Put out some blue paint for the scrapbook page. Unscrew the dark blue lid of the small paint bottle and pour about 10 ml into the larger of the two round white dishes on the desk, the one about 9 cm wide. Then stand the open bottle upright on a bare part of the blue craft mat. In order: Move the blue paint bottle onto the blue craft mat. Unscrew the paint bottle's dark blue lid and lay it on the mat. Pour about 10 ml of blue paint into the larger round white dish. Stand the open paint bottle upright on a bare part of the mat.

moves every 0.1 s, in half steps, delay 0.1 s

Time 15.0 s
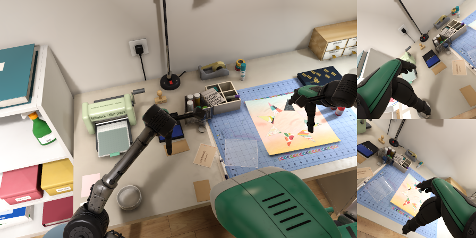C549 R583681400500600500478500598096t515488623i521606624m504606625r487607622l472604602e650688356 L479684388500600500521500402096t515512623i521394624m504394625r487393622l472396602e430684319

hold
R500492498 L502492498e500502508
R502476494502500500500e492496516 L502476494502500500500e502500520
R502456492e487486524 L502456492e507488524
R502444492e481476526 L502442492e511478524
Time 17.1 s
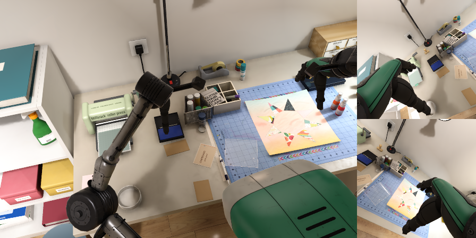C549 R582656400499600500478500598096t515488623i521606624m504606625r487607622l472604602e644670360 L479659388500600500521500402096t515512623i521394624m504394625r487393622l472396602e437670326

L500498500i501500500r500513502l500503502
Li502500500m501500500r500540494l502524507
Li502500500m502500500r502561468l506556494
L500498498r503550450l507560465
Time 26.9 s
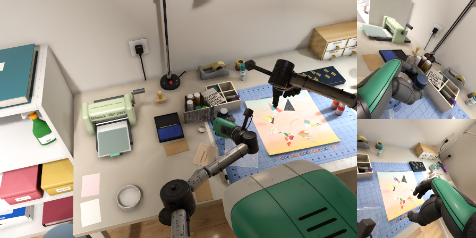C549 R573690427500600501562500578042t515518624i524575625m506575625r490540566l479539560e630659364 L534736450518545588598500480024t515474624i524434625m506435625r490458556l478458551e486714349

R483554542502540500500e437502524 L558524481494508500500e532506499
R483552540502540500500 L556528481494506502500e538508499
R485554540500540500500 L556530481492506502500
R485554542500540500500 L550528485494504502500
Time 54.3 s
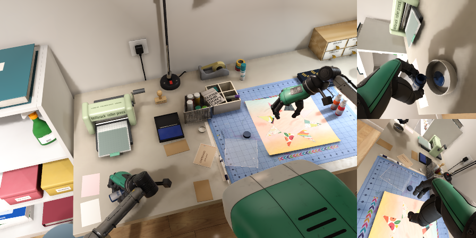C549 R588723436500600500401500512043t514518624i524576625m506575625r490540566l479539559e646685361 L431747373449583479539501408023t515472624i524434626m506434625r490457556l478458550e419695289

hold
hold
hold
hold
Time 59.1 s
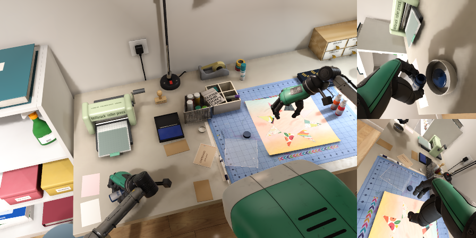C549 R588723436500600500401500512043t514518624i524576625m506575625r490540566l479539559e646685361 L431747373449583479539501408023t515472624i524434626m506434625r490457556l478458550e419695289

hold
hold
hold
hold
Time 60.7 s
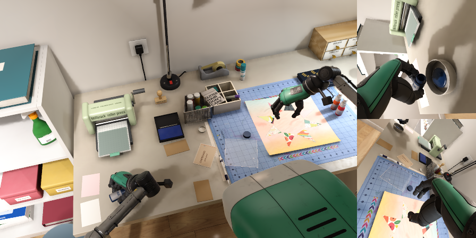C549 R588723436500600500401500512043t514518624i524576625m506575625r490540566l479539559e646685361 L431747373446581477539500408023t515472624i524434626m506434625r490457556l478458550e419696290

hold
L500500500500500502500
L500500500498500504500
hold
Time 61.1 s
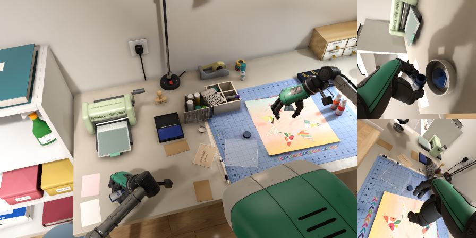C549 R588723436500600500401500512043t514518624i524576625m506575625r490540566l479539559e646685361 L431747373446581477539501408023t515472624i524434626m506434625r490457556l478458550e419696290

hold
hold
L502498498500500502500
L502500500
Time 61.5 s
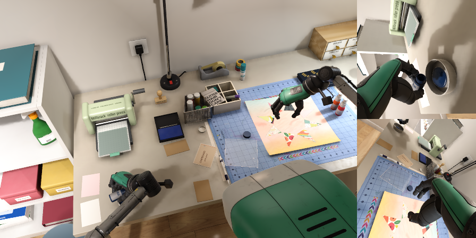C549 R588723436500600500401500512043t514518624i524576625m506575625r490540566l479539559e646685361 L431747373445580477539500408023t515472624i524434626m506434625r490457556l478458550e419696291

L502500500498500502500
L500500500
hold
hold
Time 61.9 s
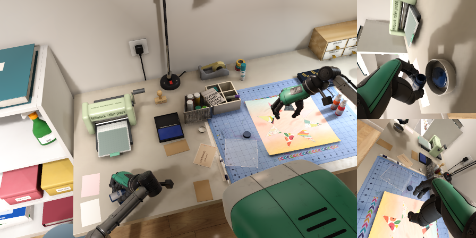C549 R588723436500600500401500512043t514518624i524576625m506575625r490540566l479539559e646685361 L431747373444579476539500408023t515472624i524434626m506434625r490457556l478458550e420696292

L500498498504500496500
L498496498506500490500
L496492498510500482500
L494490498511500476500
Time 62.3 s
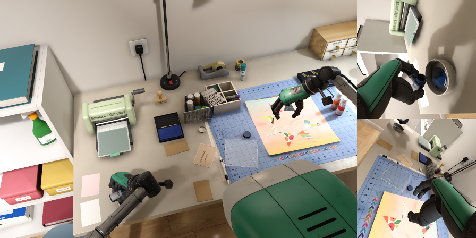C549 R588723436500600500401500512043t514518624i524576625m506575625r490540566l479539559e646685361 L431747373445580477539501408023t515472624i524434626m506434625r490457556l478458550e419696290

L494490496513500470500
L492490496515500466500
L494490496517500462500t501487497i499507498m500507498
L494488496519500462500t501485496i499508498m500508497
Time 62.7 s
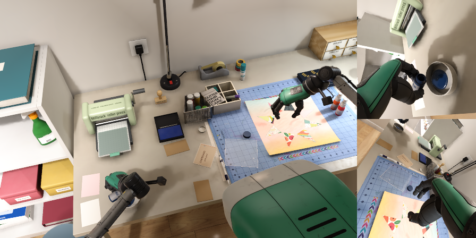C549 R588723436500600500401500512043t514518624i524576625m506575625r490540566l479539559e646685361 L430746373463592485539500408023t515472624i524434626m506434625r490457556l478458550e418692281

L496490498519500462500t501484496
L496490498517500462500t501483496i499509498
L498490500517500462500t501482495m499509497
L502490504517500464500
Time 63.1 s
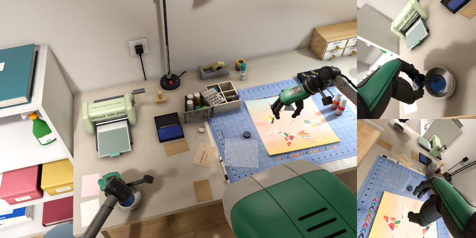C549 R588723436500600500401500512043t514518624i524576625m506575625r490540566l479539559e646685361 L430745373486599495539501408023t515472624i524435626m507434625r490457556l478458550e419688270

L524486519517500464500
L549480539515500466500
L573474556515500468500
L582472566515500470500
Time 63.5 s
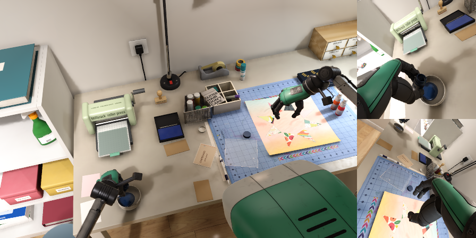C549 R588723436500600500401500512043t514518624i524576625m506575625r490540566l479539559e646685361 L434742375512599506540501408023t515472624i524435626m506434625r490457556l478458550e420687267

L588472568513500472500
L588472568513500472500
L590472568513500474500
L588476570513498474500
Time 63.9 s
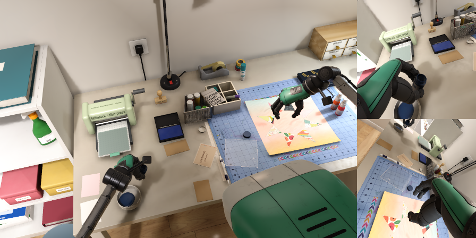C549 R588723436500600500401500512043t514518624i524576625m506575625r490540566l479539559e646685361 L454736390534593516540501408023t515472624i524435626m506434625r490457556l478458550e418691279

L590478570511498474500e508520576
L590482570511500476500e512520576
L592486570512500480500e518522582
L592492570510500482500e524526583
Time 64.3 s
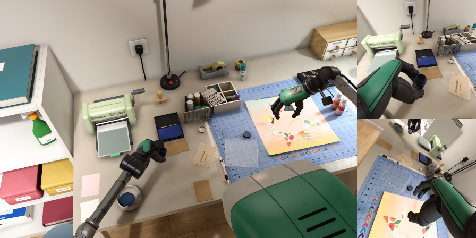C549 R588723436500600500401500512043t514518624i524576625m506575625r490540566l479539559e646685361 L472731405550583523541501409023t515472624i524435626m506434625r490457556l478458550e420695294

L592496572508498484500e532528585
L592498572508498486500e540528585
L594504570508498488500e546528585
L594508570506500490500e554528585
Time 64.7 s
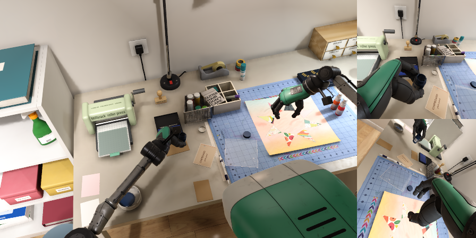C549 R588723436500600500401500512043t514518624i524576625m506575625r490540566l479539559e646684361 L489730417559576527541501409023t515472624i524435626m506434625r490457556l478458550e426700311

L594512572506500492500e562526583
L592514572506498494500e570524578
L592516570504498494500e576522576
L592516570504498494500e582520572
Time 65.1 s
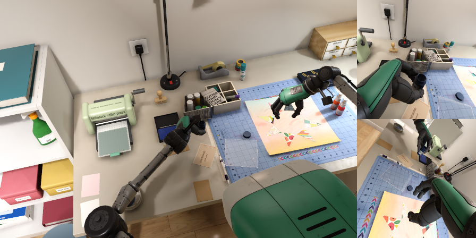C549 R588723436500600500401500512043t514518624i524576625m506575625r490540566l479539559e646684361 L511732433564570530541501409023t515472624i524435626m506434625r490457556l478458550e438705328

L590520570504498496500e586516564
L582528564504498496500e587514554
L563540548
L543554531
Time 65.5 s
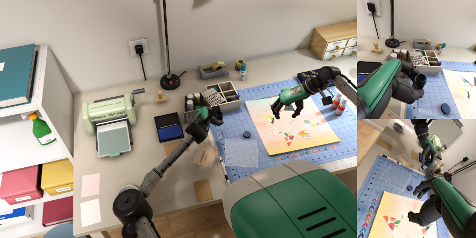C549 R588723436500600500401500512043t514518624i524576625m506575625r490540566l479539559e646685361 L529736447567567531541501409023t515472624i524435626m506434625r490457556l478458550e455708341

L524564517502498500500
L514564510
L508552506
L506538504
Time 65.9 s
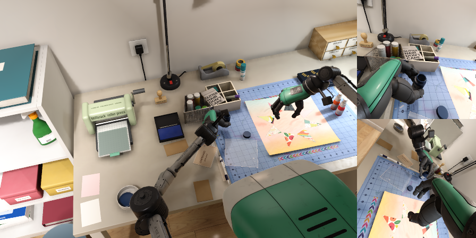C549 R588723436500600500401500512043t514518624i524576625m506575625r490540566l479539559e646685361 L536747452567567532542501409023t515472624i524435626m506434625r490457556l478458550e465714344

L502522502
hold
hold
hold
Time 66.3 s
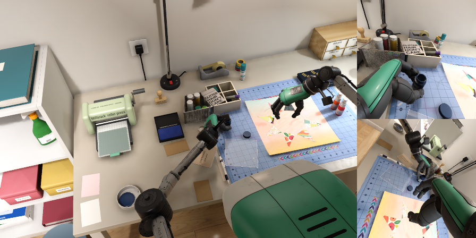C549 R588723436500600500401500512043t514518624i524576625m506575625r490540566l479539559e646684361 L537753452567566532542501409023t515472624i524435626m506434625r490457556l478458550e467716344

Lt502482495i498509497m500508498
hold
hold
Lt502485496i499508498m500507498
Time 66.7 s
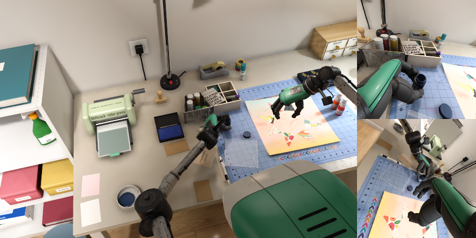C549 R588723436500600500401500512043t514518624i524576625m506575625r490540566l479539559e646685361 L537753452567566532542502409023t515472624i524435626m506434626r490457556l478458550e467716344

Lt501487497i499507498m500506498
hold
L500498498
hold
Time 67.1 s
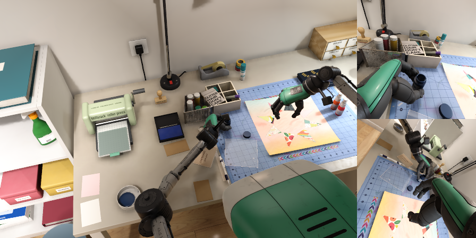C549 R588723436500600500401500512043t514518624i524576625m506575625r490540566l479539559e646685361 L537753452567566532542502409023t516473625i524435626m506434626r490457556l478458550e467716344

L500500498
L500504500
L500508500502500498500
L500510500
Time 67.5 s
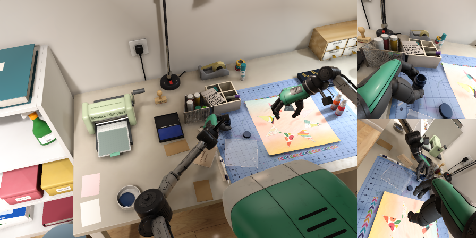C549 R588723436500600500401500512043t514518624i524576625m506575625r490540566l479539559e646685361 L537753452567566533542502409023t516473625i524435625m506434626r490457556l478458550e467716343

L498508498
hold
hold
hold
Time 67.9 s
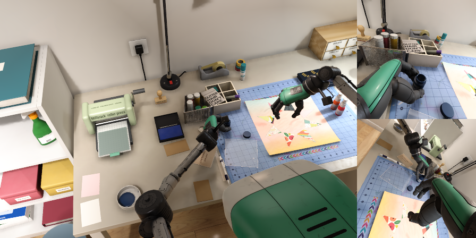C549 R588723436500600500401500512043t514518624i524576625m506575625r490540566l479539559e646685361 L537755452568566533542502409023t516473625i524435625m506434626r490457556l478458550e467718343

Lt500493498i499503499m500503499
Lt500499500i500500501m500501500
Lt500501500i500499500m500499500
Lt500502500i500499500m500498500
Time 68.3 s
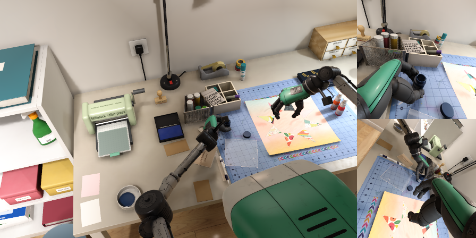C549 R588723436500600500401500512043t514518624i524576625m506575625r490540566l479539559e646685361 L537754452568566533542502409024t515473625i524434626m506434626r490457556l478458550e467718343

Lt500502500i500498500m500498500
Lt500502500i500497500m500497500
Lt500507500i500492500m500492500r500500503l500502503
Lt500509499i500490499m500490499r500501504l500501503
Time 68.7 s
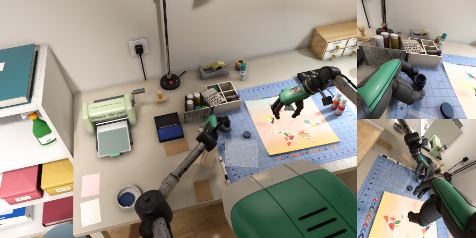C549 R588723436500600500401500512043t514518624i524576625m506575625r490540566l479539559e646685361 L537755452568566533542502409029t515476625i524432626m506431626r490457556l478458550e467718343

Lr500502507l500501504
Lt500504500
Lm500499500r499500503l501502504
Lr500500502
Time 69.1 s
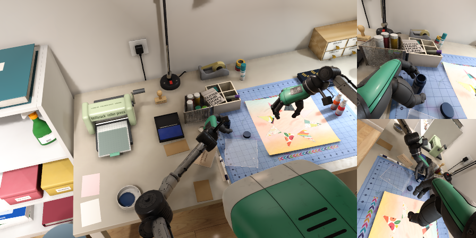C549 R588723436500600500401500512043t514518624i524576625m506575625r490540566l479539559e646685361 L537755452568566533542502409048t515484624i524422625m506421625r490459563l478459555e467718343

Lr500500502l501501503
hold
Lr500500501l500500502
Lr500501501
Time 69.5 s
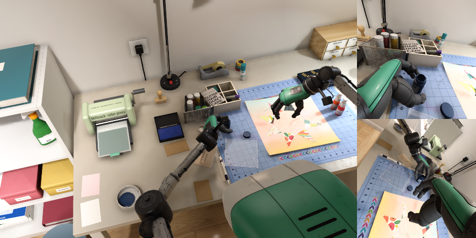C549 R588723436500600500401500512043t514518624i524576625m506575625r490540566l479539559e646685361 L537755452568566533542502409048t515485625i524422625m506421625r490459565l479461558e467718343

L494494498
L486484492
L474472487e464484493
L466464481
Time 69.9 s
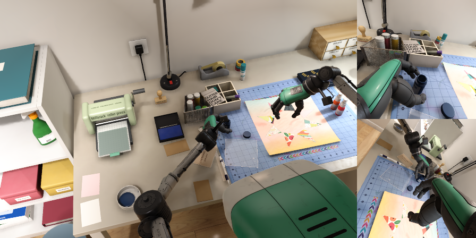C549 R588723436500600500401500512043t514518624i524576625m506575625r490540566l479539559e646685361 L535753452568566533542502409048t515485625i524422625m506421625r490460566l478461559e466717343

L457450479
L453432477
L453422477
L455420477
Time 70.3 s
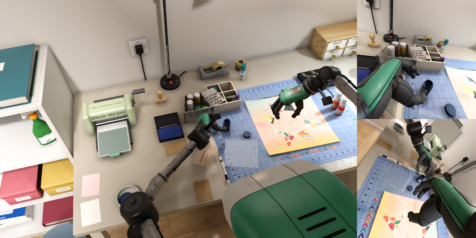C549 R588723436500600500401500512043t514518624i524576625m506575625r490540566l479539559e646685361 L527744448568566533543502410048t515485625i524422625m506421625r490460566l478461559e456713340

L464432481e460464485
L472448487
L484470490
hold
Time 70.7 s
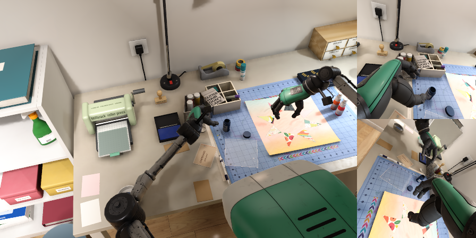C549 R588723436500600500401500512043t514518624i524576625m506575625r490540566l479539559e646685361 L520730444568566533543502410048t515485625i524422625m506421625r490460566l478461559e447707336

hold
hold
L500498500
hold
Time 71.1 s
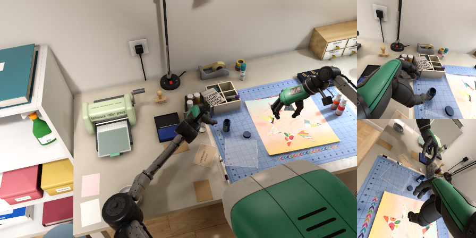C549 R588723436500600500401500512043t514518624i524576625m506575625r490540566l479539559e646685361 L519729444568566533542502409048t515485625i524422625m506421625r490460566l478461559e447706336

hold
hold
L500500500
hold
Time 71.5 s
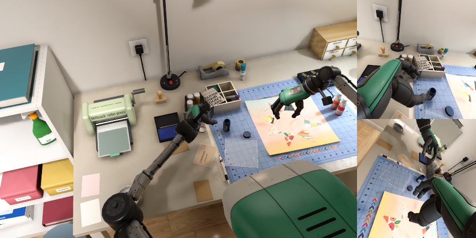C549 R588723436500600500401500512043t514518624i524576625m506575625r490540566l479539559e646685361 L519729444568566533542502409048t515485625i524422625m506421625r490460566l478461559e447706336

hold
hold
hold
hold
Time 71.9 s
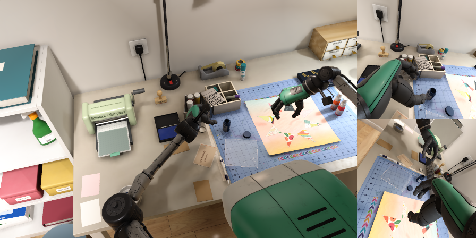C549 R588723436500600500401500512043t514518624i524576625m506575625r490540566l479539559e646685361 L519729444568566533542502409048t515485625i524422625m506421625r490460566l478461559e447706336

hold
hold
hold
hold
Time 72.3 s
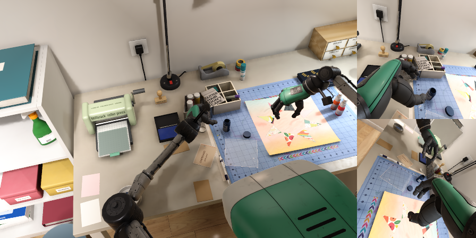C549 R588723436500600500401500512043t514518624i524576625m506575625r490540566l479539559e646685361 L519729444568566533542502409048t515485625i524422625m506421625r490460566l478461559e447706336

done
